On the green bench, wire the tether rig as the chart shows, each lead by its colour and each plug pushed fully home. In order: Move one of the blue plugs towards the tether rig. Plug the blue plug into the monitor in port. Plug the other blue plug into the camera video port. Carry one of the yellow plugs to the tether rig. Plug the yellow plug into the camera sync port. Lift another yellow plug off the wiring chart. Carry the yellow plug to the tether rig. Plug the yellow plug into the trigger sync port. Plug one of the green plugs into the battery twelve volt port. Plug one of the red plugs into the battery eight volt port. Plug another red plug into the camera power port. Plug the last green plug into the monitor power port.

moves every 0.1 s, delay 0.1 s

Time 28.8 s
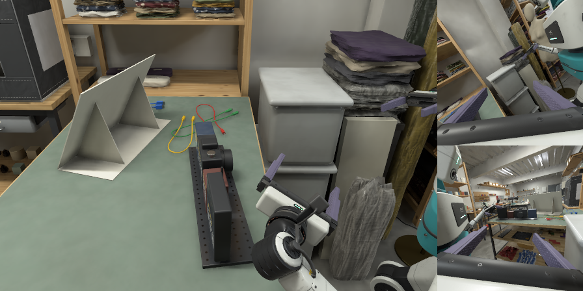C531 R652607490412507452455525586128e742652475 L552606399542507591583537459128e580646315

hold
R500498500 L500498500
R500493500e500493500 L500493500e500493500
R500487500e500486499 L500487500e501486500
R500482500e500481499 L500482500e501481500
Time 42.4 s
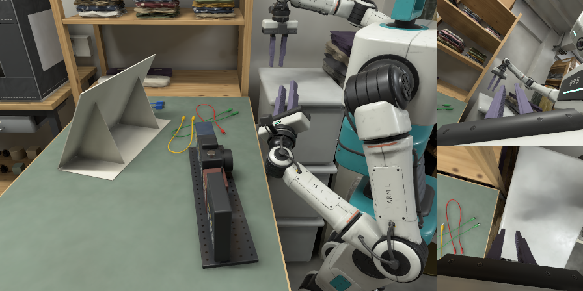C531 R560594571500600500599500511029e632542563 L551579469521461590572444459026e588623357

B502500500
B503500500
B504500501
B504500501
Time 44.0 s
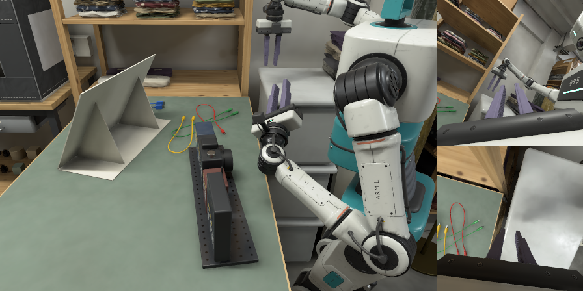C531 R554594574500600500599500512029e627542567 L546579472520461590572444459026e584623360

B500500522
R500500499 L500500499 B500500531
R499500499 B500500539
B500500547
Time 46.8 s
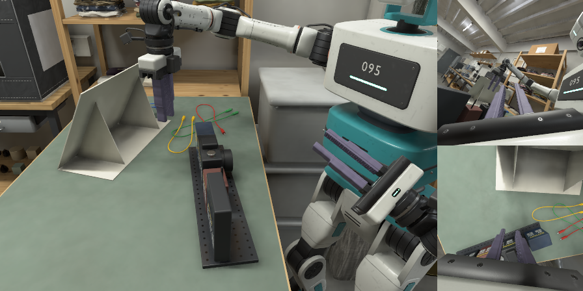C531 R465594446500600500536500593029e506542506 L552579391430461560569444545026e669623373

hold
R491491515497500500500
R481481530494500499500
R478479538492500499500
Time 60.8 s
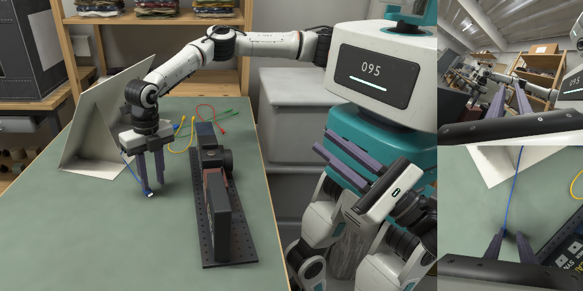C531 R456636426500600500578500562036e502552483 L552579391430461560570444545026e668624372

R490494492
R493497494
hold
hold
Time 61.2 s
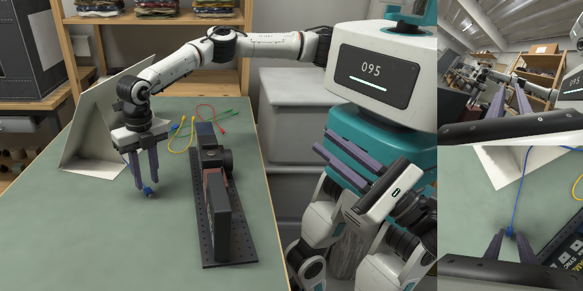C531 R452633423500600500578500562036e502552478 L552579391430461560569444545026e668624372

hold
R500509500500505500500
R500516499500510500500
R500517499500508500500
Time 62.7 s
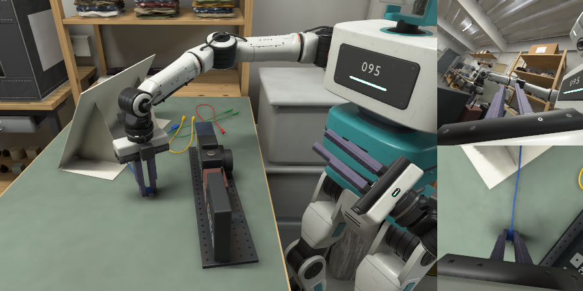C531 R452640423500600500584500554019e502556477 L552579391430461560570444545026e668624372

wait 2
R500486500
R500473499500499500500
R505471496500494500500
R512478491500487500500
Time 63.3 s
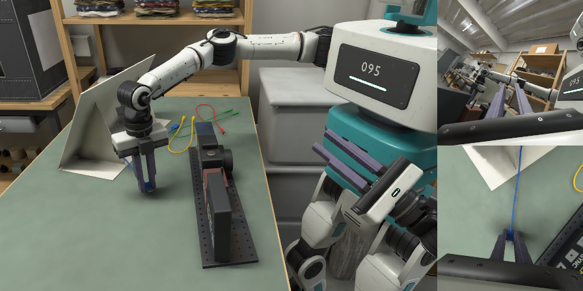C531 R452635423500600500584500555019e502553478 L552579391430461560570444545026e668624372

R518486487500480500500
R521491484500475500500
R523494483500474499500
R524495482500473499500
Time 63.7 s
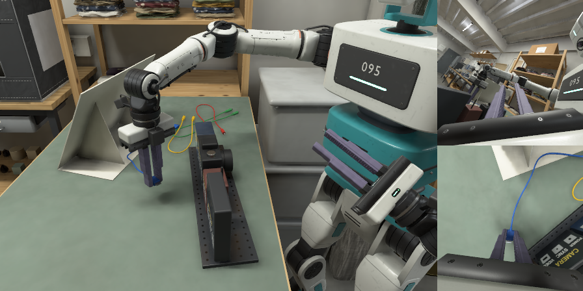C531 R459628418499600500565500576019e502549479 L552579391430461560570444545026e668624372

R524495482500473500500
R523495482500473500500
R523495482500473499500
R524495483500473499500
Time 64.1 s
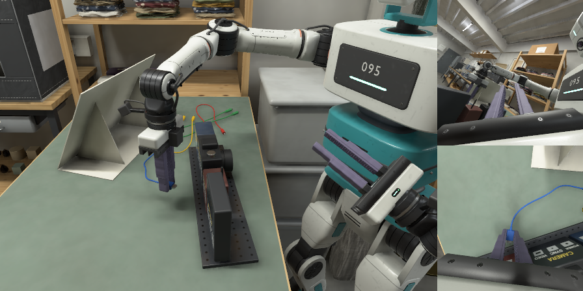C531 R470625410500600500529500596019e502547477 L552579391430461560570444545026e668624372

R524495482500473500500e502494491
R522496483500475500500e502495490
R513497490500485500500e501498494
R504499497e500500498
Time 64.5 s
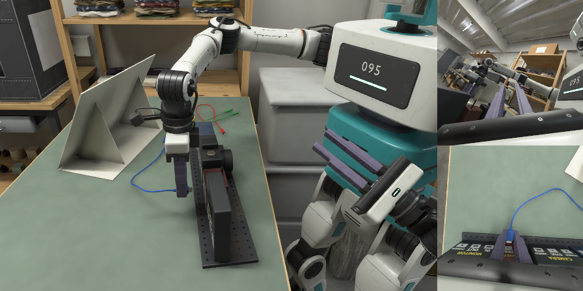C531 R480623402500600500489500599019e503545473 L552579391430461560570444545026e669623373

R500500500499500499500e500499501
Re500499501
hold
hold
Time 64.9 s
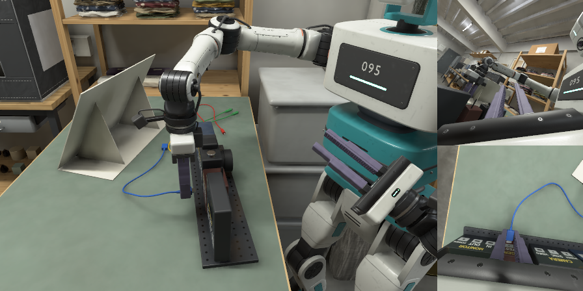C531 R481623401500600500485500599019e503545472 L552579391430461560569444545026e669623373

R502502496
R505504492
R506505490
R505505490500500501500
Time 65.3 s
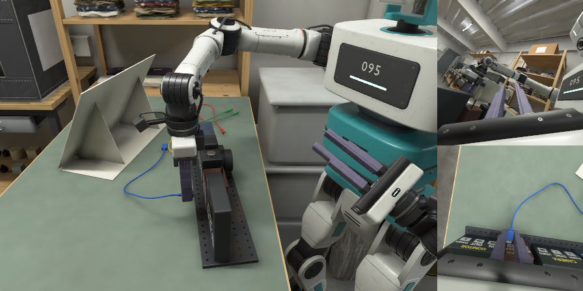C531 R482624399501600500485500599019e503545471 L552579391430461560570444545026e669623373

R505505490
R505505490
R505505490
R505505490
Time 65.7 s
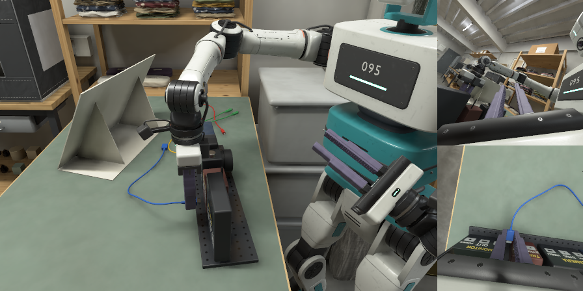C531 R485626395500600500485500599019e504547467 L552579391430461560570444545026e669623373

R505505490
R505505490
R505504490
R505504491
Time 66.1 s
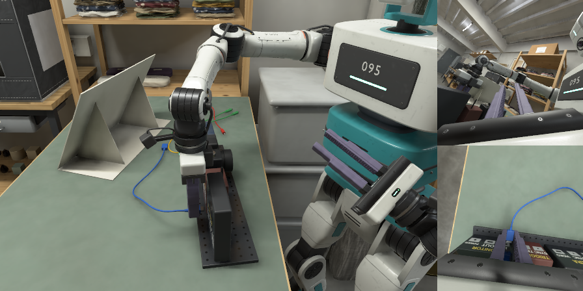C531 R487629390500600500485500599019e505548463 L552579391430461560569444545026e669623373

R503503495
R501501498
hold
hold
R503500501
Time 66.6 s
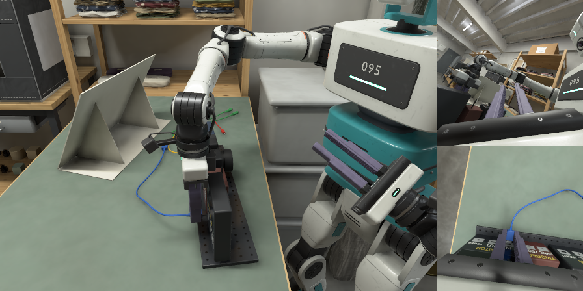C531 R488629388500600500485500599019e506549460 L552579391430461560570444545026e669623373

R506500501
R507500501
R507499501
R506499501
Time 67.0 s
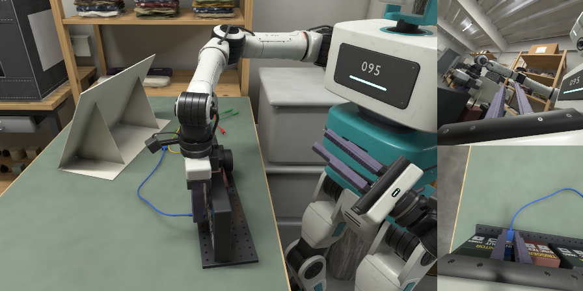C531 R489630389499600500485500599019e506548461 L552579391430461560569444545026e669623373

hold
hold
R507500501
R509499501
R511499501
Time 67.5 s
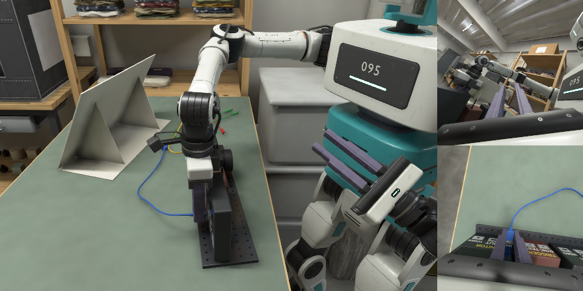C531 R489630389498600499486500599019e505548462 L552579391430461560569444545026e668623372

R513500502
hold
R510500501
R506500501
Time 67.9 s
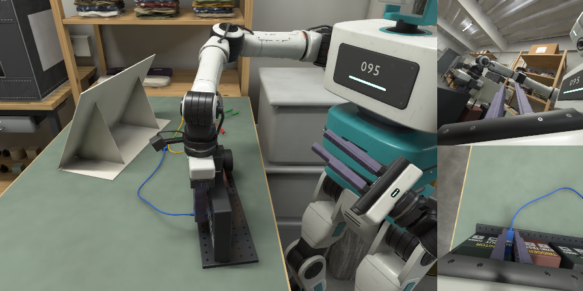C531 R490629389497600499486501599019e505548462 L551579391430461560569443545026e668623372

R501500500
hold
R500499500
hold
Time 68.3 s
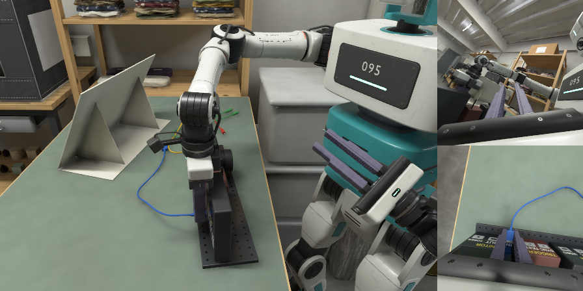C531 R490630389499600500485500599019e506548461 L552579391430461560569444545026e669623373

hold
R504499501
R507499501
R510499501
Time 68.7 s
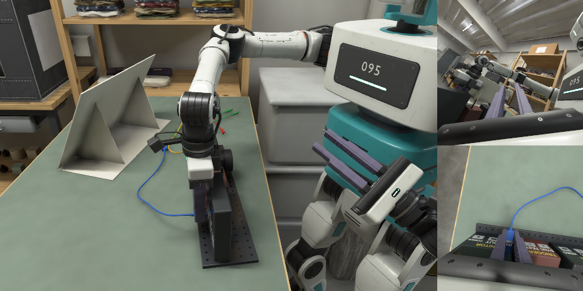C531 R490630389499600499486500599019e506548462 L552579391430461560569444545026e669623373

R513499502
hold
R513500502
hold
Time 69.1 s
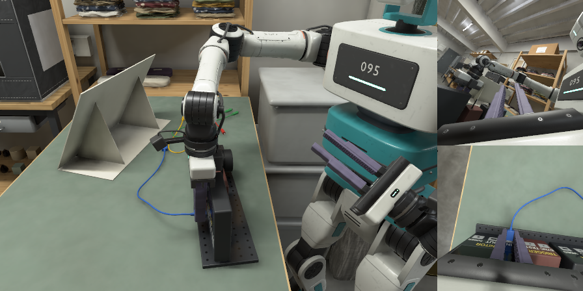C531 R490629389496600499486501599019e505547463 L551579391430461560569443545026e668623372

hold
R513500502502499494500
R513501502502499493500
R512500501501499493500
R509500501501499494500
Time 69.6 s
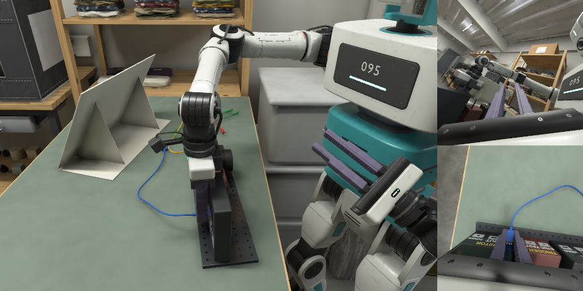C531 R491630389501600500486500599019e505548462 L552579391430461560569444545026e669623373

hold
R509500501
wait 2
R503499500501500500500
R497498499500500502500
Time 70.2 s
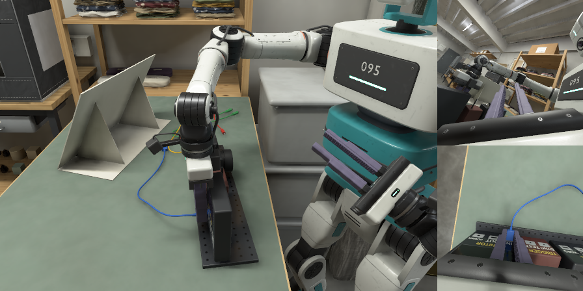C531 R491630389503600500486500599019e505549461 L552579391430461560569443545026e669623373

R496498499500500502500
hold
hold
R498499499499500501500
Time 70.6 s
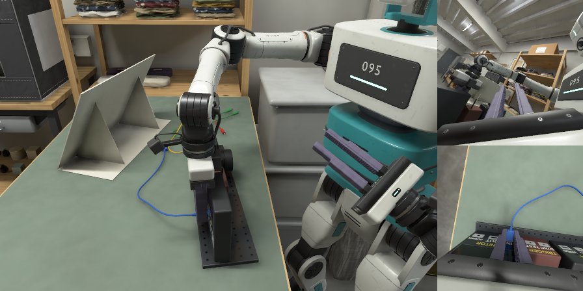C531 R491630389501600501485500599019e506549461 L552579391430461560570444545026e669623373

R499499500499500501510
hold
hold
hold
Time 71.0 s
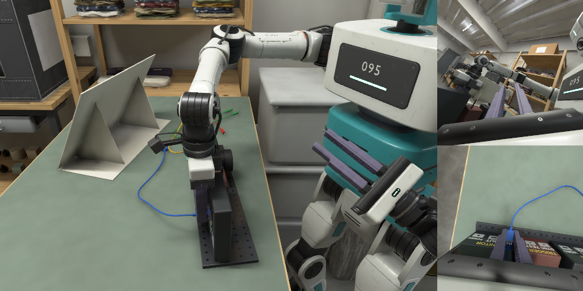C531 R491629389500600500485500599029e505549461 L552579391430461560570444545026e669623373

hold
hold
R491489500
R482480503500498500507
R479484519500490500500
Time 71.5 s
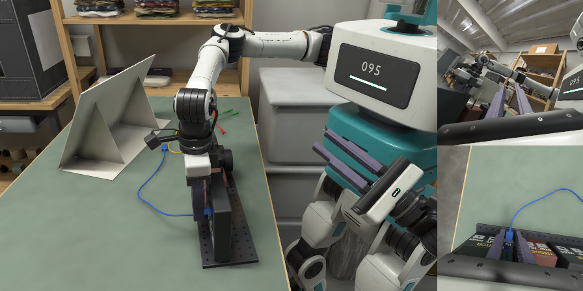C531 R488626389500600500485500599029e506548461 L552579391430461560569444545026e669623373

R480493538500482500500
R481498548500478500500
R483500550500477500500
R484501550500477500500
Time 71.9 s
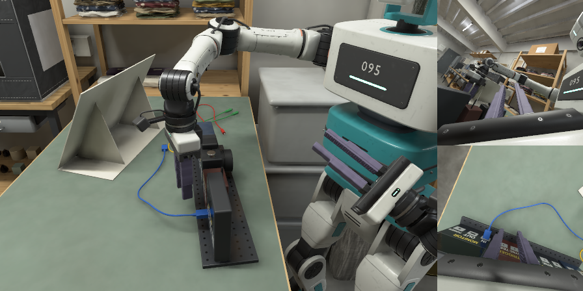C531 R479623406500600500459500591036e503546474 L552579391430461560570444545026e669623373

R483501550501477500500
R483501550501477500500
R484501549500478500500
R484501549500478500500e506498536
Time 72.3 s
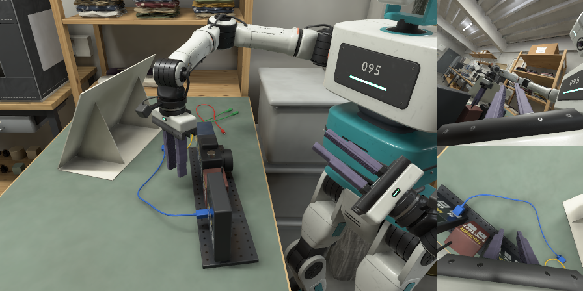C531 R472624428500600500430500571036e502547494 L552579391430461560570444545026e669623372

R484501550501477500500e508498534
R483501550501477500500
R483501550501477500500
R484501550501477499500
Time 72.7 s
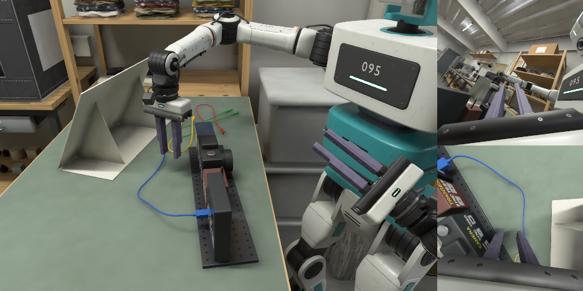C531 R465624450499600500410500544036e506547510 L552579391430461560570444545026e669623372

R484501550500477499500
R483501549500477500500
R484503547501478500500
R487511537501483500500
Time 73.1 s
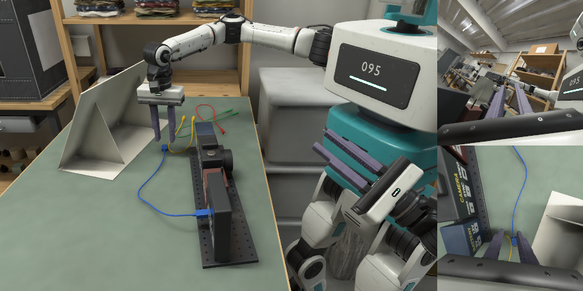C531 R458624471500600499401500510036e511549522 L552579391430461560570444545026e668623372

R492519525500489500500
R496514513500494501500
R499505504
R500500499
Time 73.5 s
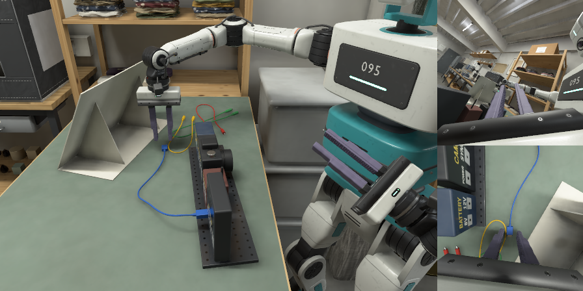C531 R455630481500600499400500495036e514552527 L552579391430461560569444545026e669623372

hold
R500502500500499500494
R500512500500494500500
R499521500500489500500
